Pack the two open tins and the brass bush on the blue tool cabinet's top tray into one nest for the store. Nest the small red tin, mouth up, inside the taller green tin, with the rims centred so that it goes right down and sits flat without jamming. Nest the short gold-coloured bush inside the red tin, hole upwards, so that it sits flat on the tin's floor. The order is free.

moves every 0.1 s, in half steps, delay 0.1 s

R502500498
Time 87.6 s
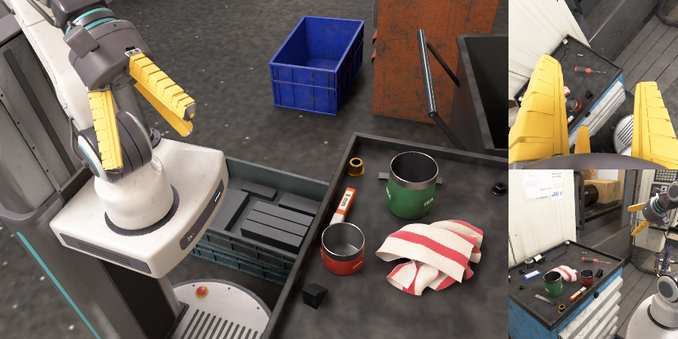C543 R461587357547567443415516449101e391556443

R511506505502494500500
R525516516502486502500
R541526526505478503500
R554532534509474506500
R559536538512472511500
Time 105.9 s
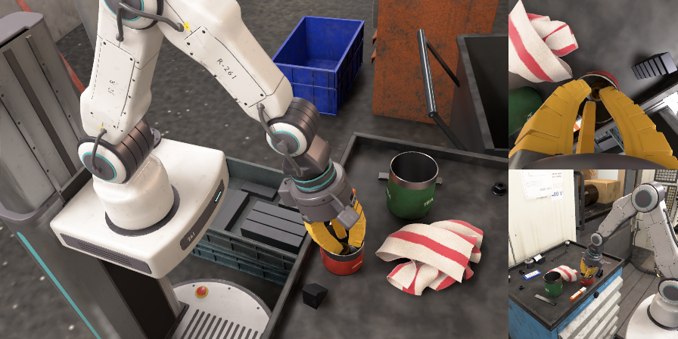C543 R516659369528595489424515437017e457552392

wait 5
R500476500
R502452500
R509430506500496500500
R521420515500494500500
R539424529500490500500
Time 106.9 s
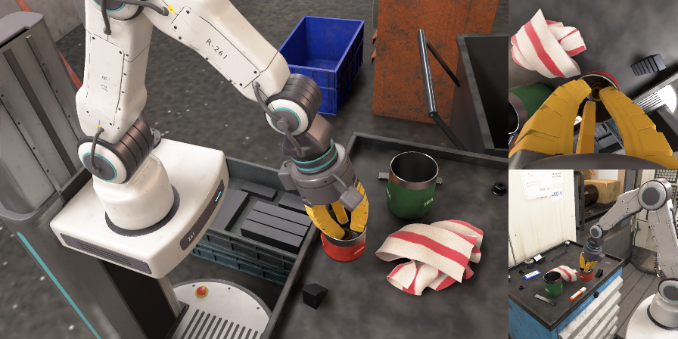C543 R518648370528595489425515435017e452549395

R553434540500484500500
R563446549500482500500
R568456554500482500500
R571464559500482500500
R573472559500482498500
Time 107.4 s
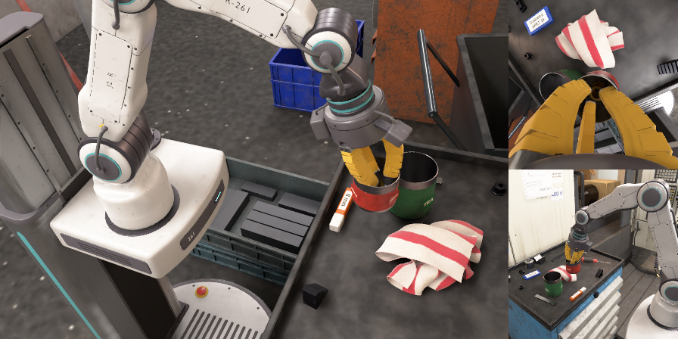C543 R533632382529595494435515425017e454549399

R571480559500484498500
R568488556500486498500
R552498544500490498500
R534506530500492500500
R517506516
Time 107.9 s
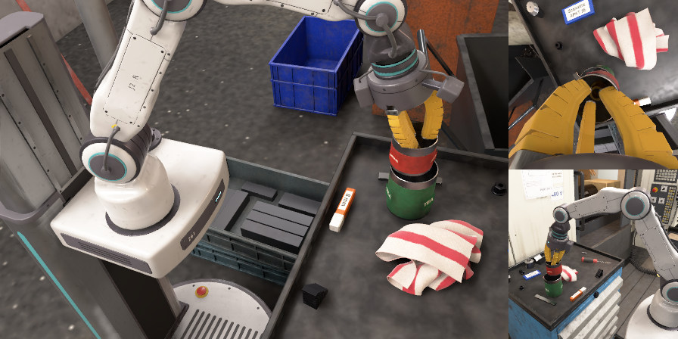C543 R550629396530595497445515418017e466556403

hold
R498498500500500498500
hold
hold
R498508498
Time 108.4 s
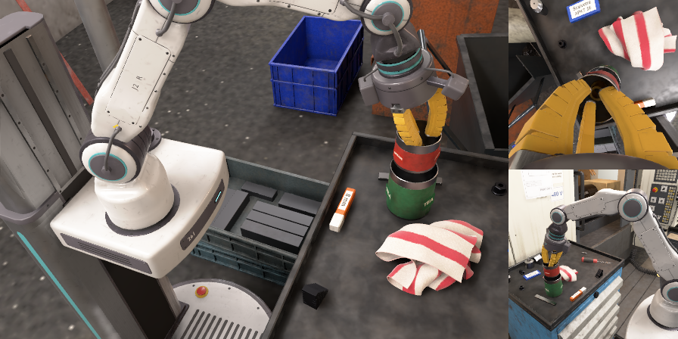C543 R551630398530595498446515417017e468557403

R497518497
R497530497
R497538497
R498550498
R497570497
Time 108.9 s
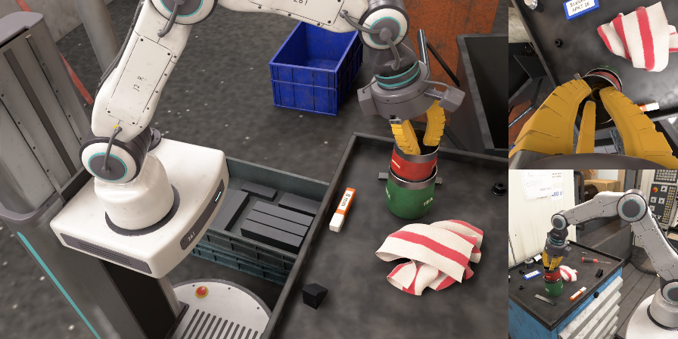C543 R551635398531595498447515417017e469557403

R503570497
R501550496
R501530496
R498514498
R498510498
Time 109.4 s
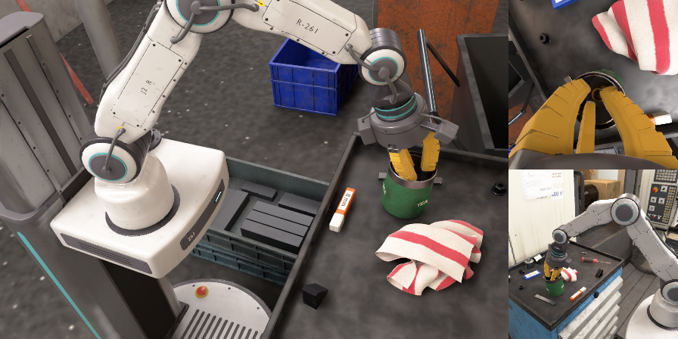C543 R551649398531595498447515417018e473561403

hold
hold
hold
R500506498500500500492
hold
hold
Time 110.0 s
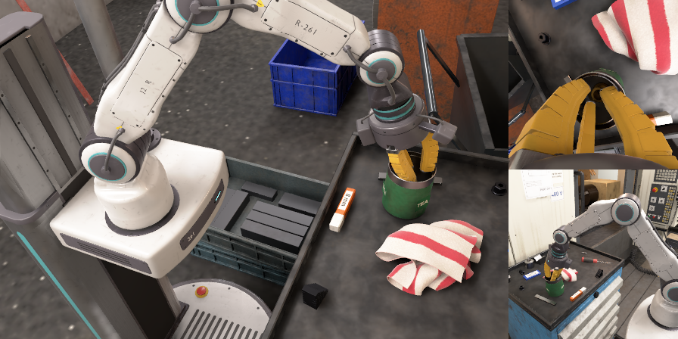C543 R551650398531595498447516417019e473561403

hold
hold
R499502496
hold
hold
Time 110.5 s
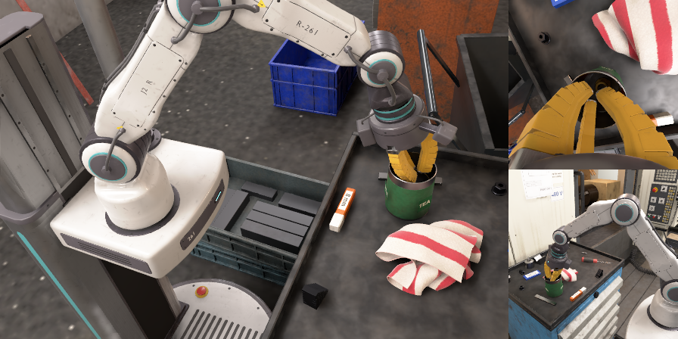C543 R551650398531595498447515417008e474561403

R499486496
R499460496
R493430496500502500540
R480408498500502498540
R465400500501500496540
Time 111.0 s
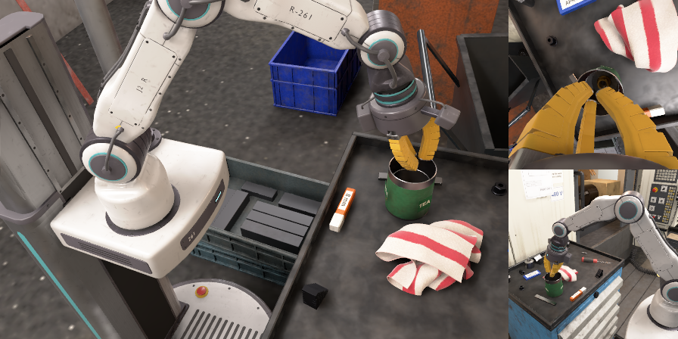C543 R550640398531595498446516417008e470559403

R452400502499500496540
R452416502500500498540
R463436500500500498540
R480462500500500500540
R490484498500500500540
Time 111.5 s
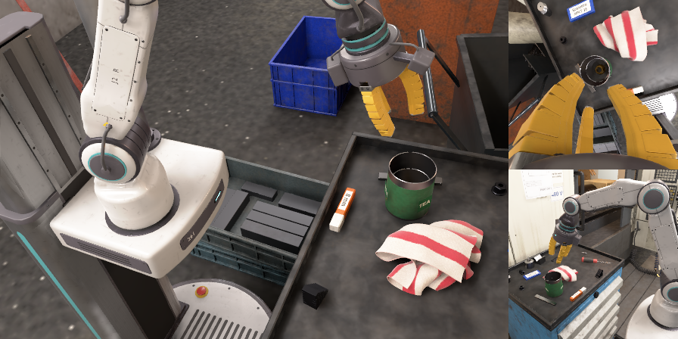C543 R540617398534594497447517417045e454549404

R498498498500500500540
R500500498500500500540
R500500498500500500534
hold
hold
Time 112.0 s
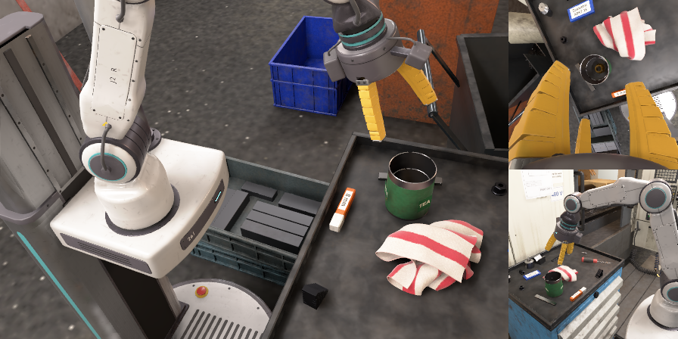C543 R539616398534594497447517417088e453549404

hold
hold
hold
hold
hold
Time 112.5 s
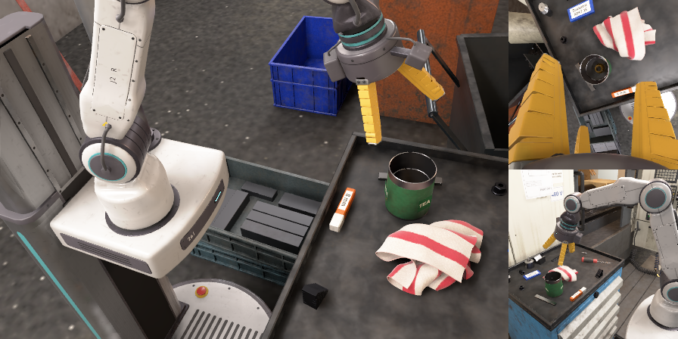C543 R539616398534594497447517417101e453549404

hold
hold
hold
hold
hold
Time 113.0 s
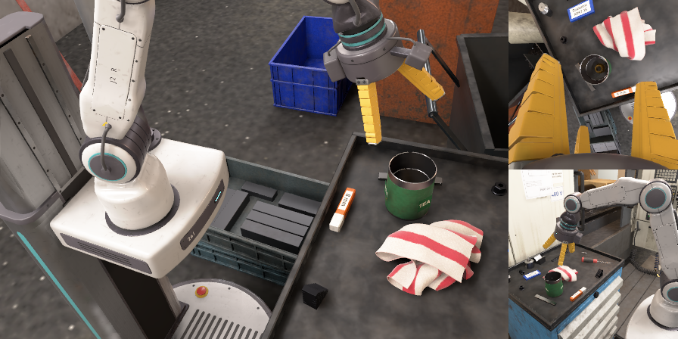C543 R539617398534594497447517417101e453549404

done
